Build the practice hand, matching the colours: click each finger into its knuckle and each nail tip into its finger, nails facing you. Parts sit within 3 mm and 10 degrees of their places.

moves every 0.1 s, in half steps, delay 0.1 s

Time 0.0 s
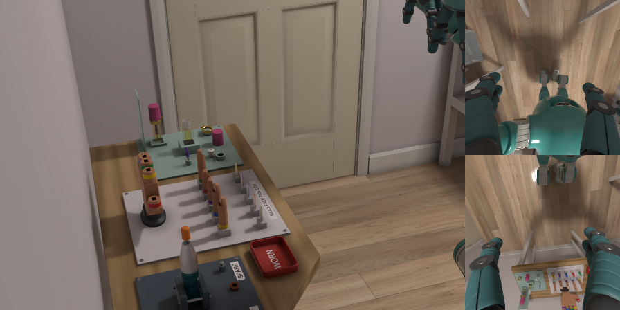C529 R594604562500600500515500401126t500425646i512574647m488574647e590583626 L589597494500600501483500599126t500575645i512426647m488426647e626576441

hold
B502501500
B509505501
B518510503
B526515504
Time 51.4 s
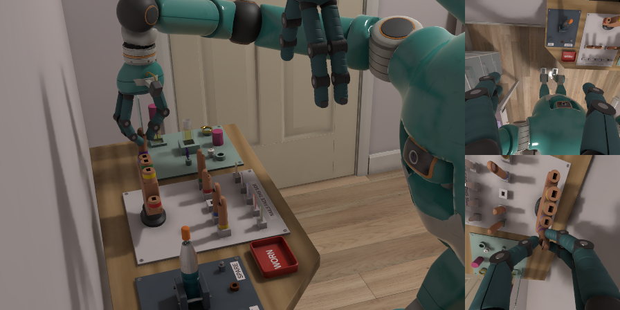C529 R450633510492600496415491448008t500487646i512512647m488513647e501599567 L519570422500600501474500597126t500575645i512426647m488426647e566547376

hold
R500500500
R498500500500498498500t500512495i500492497m500488496
R498504498502498496500t500516493i500489496m500485494
R498510496505498493500
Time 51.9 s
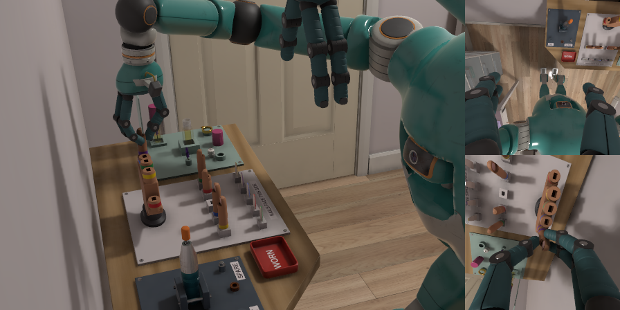C529 R450633510493600495416492447006t500488645i512510646m488512647e501599566 L519570422500600501474500597126t500575645i512426647m488426647e566547376

R498516498506498495500t500517492i500489495m500484493
R498522500t500519490i500487494m500482492
R500526502t500521489i500486494m500481492
R500528502t500522488m500480491
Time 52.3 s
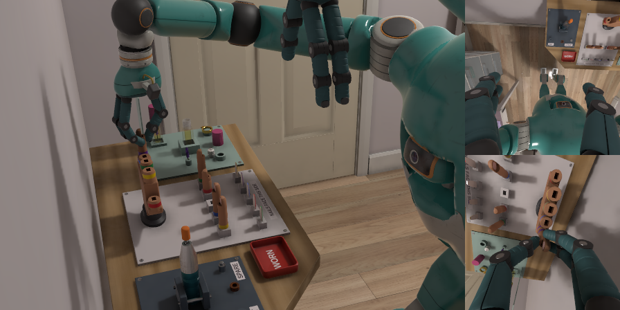C529 R450634510495600498416495446004t500489645i512509646m488512647e500599564 L519570422500600501474499597126t500575645i512426647m488426647e566547376

R498528500i500485493
R498526500
R498518500
R498508500
R500502500
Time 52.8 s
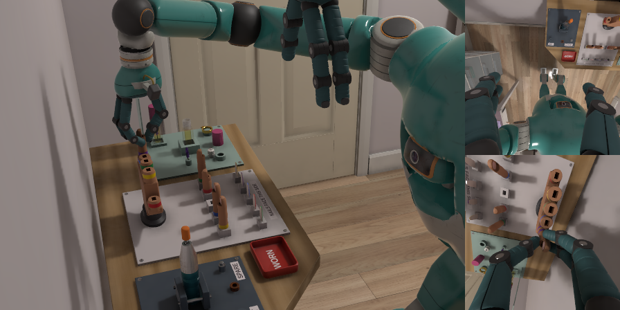C529 R450634510495600498416495446004t500489644i512508645m488512646e500599564 L519570422500600501474500597126t500575645i512426647m488426647e566547376

R500496500e502488502
Re502486502
R500496500t500519490i500487494m500482492
Rt500515493i500490496m500485494
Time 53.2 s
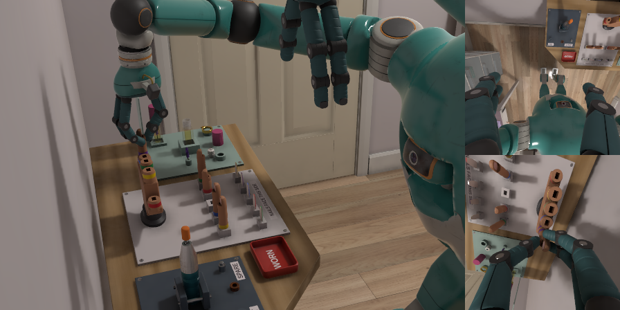C529 R450634510496600498416496446004t500489645i512508645m488512647e500598564 L519570422500600501474500597126t500575645i512426647m488426647e566547376

hold
hold
Rm500486494
hold
R500496500
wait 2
Rt500508497i500495498m500493498
Rt500501500i500500501m500499500
Rt500499500i500502500m500501500
R500496500t500498499i500503499m500503499
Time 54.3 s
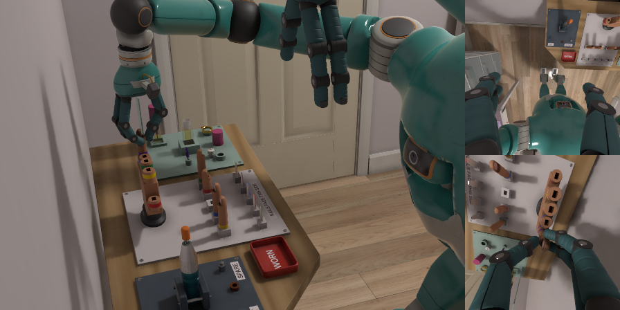C529 R450633510496600498416496446007t500487646i512510647m488513647e500597564 L519570422500600501474500597126t500575645i512426647m488426647e566547376

R500482500t500497499i500504499m500504499
R500466500t500492500i500509500m500508500e502478496
R502458500500496500500t500487500i500516500m500512500e501466494
R504460500500488500500i500513500e506460495 Le500500500
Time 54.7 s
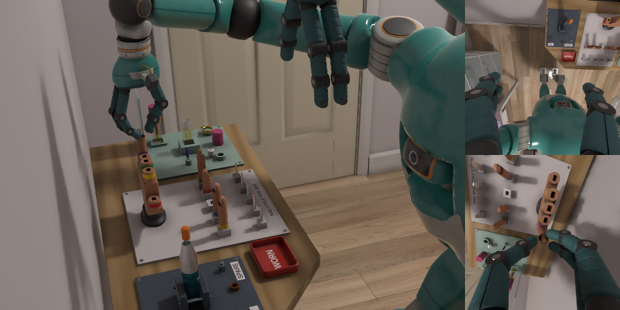C529 R450628510496600498416495446019t500481645i512516646m488518647e500595563 L519570422500600501474500597126t500575645i512426647m488426647e566547376

R516478495500468500500i500508500e506470503
R527496490500448498500e505490508
R531508487500434498500e501502506
R529514485500426498500e501508506
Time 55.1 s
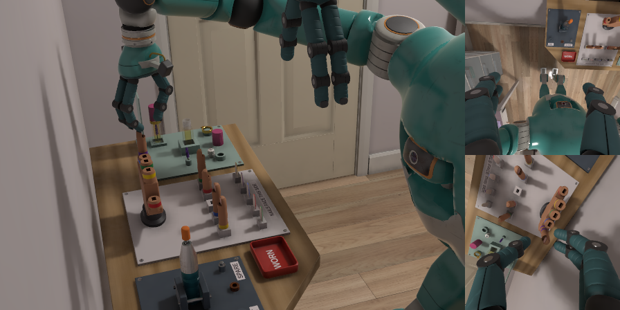C529 R454624508497600497436496424037t500472645i512526646m488527647e501589564 L519570422500600501474500597126t500575645i512426647m488426647e566547376

R529514485500424498500
R529516487500424498500
R527518490500424498500
R527518488500424498500
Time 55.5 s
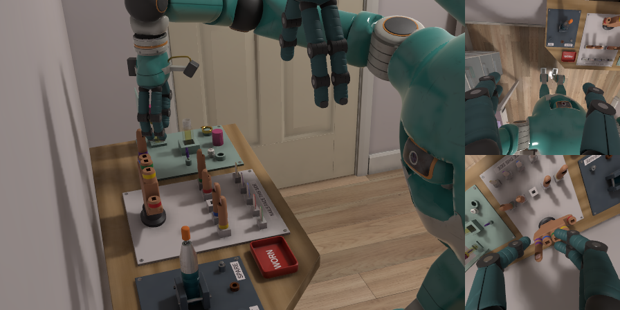C529 R460628505500600496488496401037t500472645i512526646m488527647e501592565 L519570422500600501474500597126t500575645i512426647m488426647e566547376

R527518488500424498500
R527516488500424498500e498506498
R527518488500424498500e500506502
R527518488498422498500e498508498
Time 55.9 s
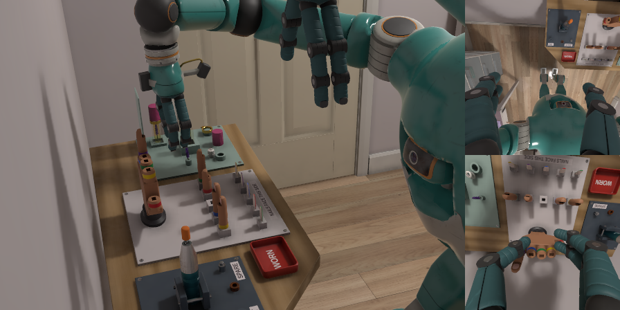C529 R466631503503600497544496410037t500472645i512526646m488527647e501594566 L519570422500600501474500597126t500575645i512426647m488426647e566547376

R527518488498424496500
R527516486498424498500
R525520488500424498500e498506496
R525520488500424498500e500490496
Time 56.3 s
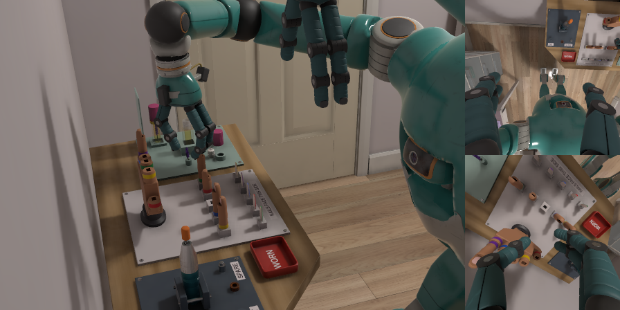C529 R472635500506600499586495450037t500472645i512526646m488527647e500597565 L519570422500600501474500597126t500575645i512426647m488426647e566547376

R525518488498424498500e500494498
R525520490498424496500
R523524490500424496500
R521526490498426498500
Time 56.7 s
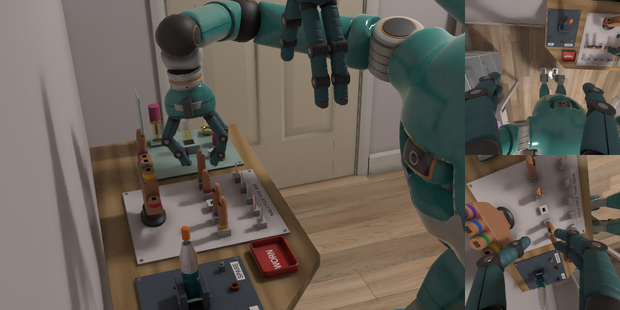C529 R478640497508600502600492505037t500472645i512526646m488527647e500597564 L519570422500600501474500597126t500575645i512426647m488426647e566547376

R525534488498430498500
R525544490498440498500
R515552493498464498500
R506554497
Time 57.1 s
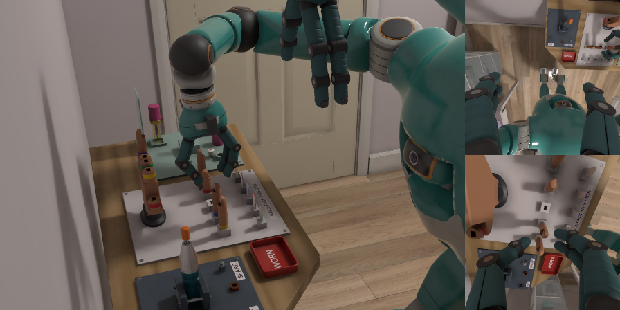C529 R483648495507600504586492551037t500472645i512526646m488527647e499602563 L519570422500600501474500597126t500575645i512426647m488426647e566547376

R502540500e500512500
R502522500500500500500
R500510500
R500506500
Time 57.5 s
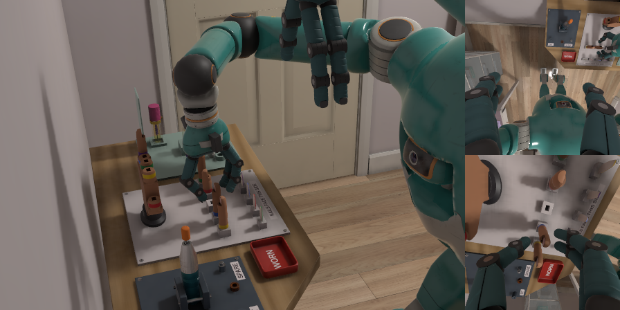C529 R483656495508600504584492553037t500472645i512526646m488527647e499605564 L519570422500600501474500597126t500575645i512426647m488426647e566547376

hold
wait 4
R500502500
hold
hold
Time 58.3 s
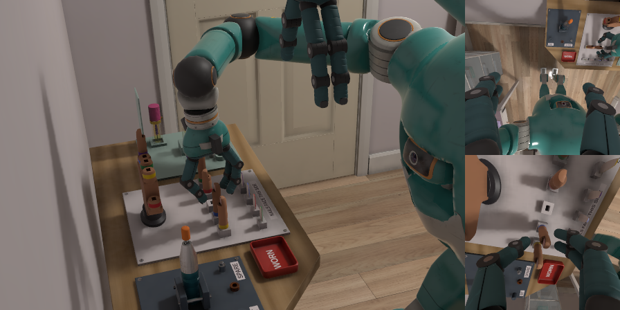C529 R483656494507600504584492553037t500472645i512526646m488527647e499606564 L519570422500600501474500597126t500575645i512426647m488426647e566547376

hold
R498500502t500504500i500496500m500495500
R498502504500500502500
Rt500504500m500495500
Rt500504500i500496500m500495500
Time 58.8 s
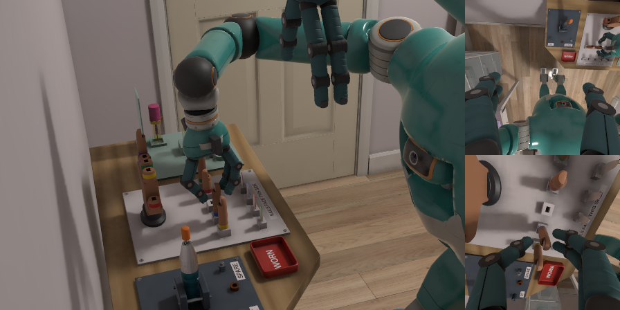C529 R483657495507600504584492553030t500475645i512523646m488523647e499606564 L519570422500600501474500597126t500575645i512426647m488426647e566547376

Rt500504500i500496500m500495500
Rt500504500m500495500
Rt500504500i500496500m500495500
Rt500504500m500495500
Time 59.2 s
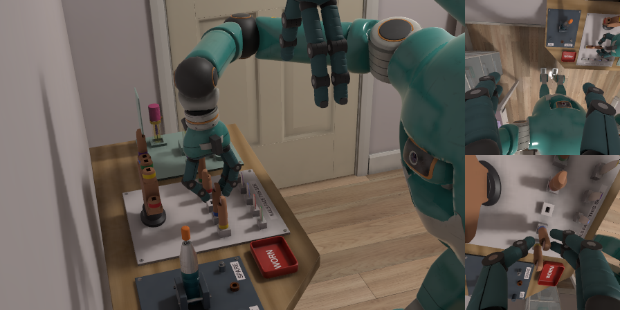C529 R483657495507600504584492553021t500480645i512519646m488518647e499606564 L519570422500600501474500597126t500575645i512426647m488426647e566547376

Rt500504501i500496501m500495500
Rt500504501i500496501m500495500
Rt500504500i500496500m500495500
R500498500t500506500i500494500m500495500
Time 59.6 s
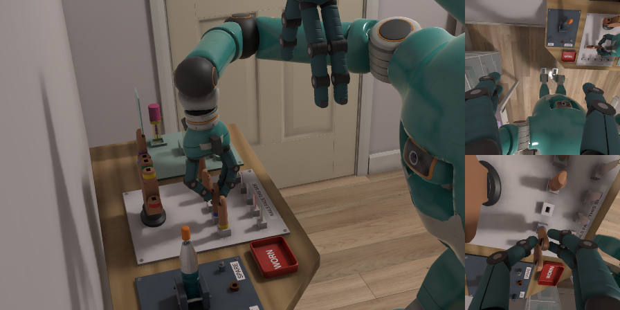C529 R483657495507600504584492553012t500484646i512515647m488513647e499606564 L519570422500600501474500597126t500575645i512426647m488426647e566547376

R500484500t500501500i500494500m500499500
R498470500500504500500i500495500m500500499
R494460501500516500500t500505498i500498499m500495498
R490458503502532500500t500512495i500495497m500491497
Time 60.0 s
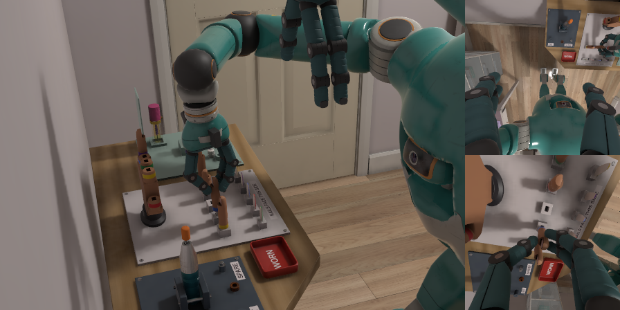C529 R483652495507600504586492551010t500484647i512511647m488512647e499604564 L519570422500600501474500597126t500575645i512426647m488426647e566547376

R484462505502552500500t500514494i500494496m500490496
R478468506500566500500i500493497
R477472508500572500500e505480508
R477474508500574500500i500492497m500490496e505480508
